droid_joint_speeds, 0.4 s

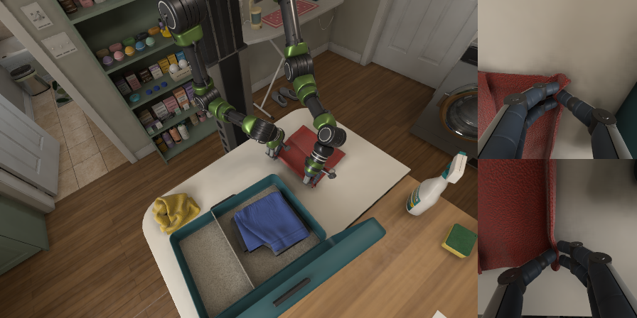R joints -7 -8 108 40 -96 97, 402 -113 32, 0 0 -100, 10 -100 0, 0, tips 0 -9 146, 12 7 147, -12 7 148. L joints -26 32 54 37 -68 111, 604 -97 31, 0 0 -100, 8 -100 0, 0, tips 0 8 145, 12 -6 146, -12 -6 146. Torso joints 732. Base. Camera 872 -543 895, -53 27 -81, 60 79 -13

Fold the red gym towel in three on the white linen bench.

[-0.22, 0.05, 0.17, -0.03, -0.04, 0.32, 1.00, 0.000, 0.000, 0.000, 0.000, 0.000, 0.000, 0.000, 0.000, 0.000, 0.12, -0.15, 0.45, 0.02, -0.31, 0.08, 1.00, 0.000, 0.000, 0.000, 0.000, 0.000, 0.000, 0.000, 0.000, 0.000, 0.000, 0.000, 0.000, 0.000]
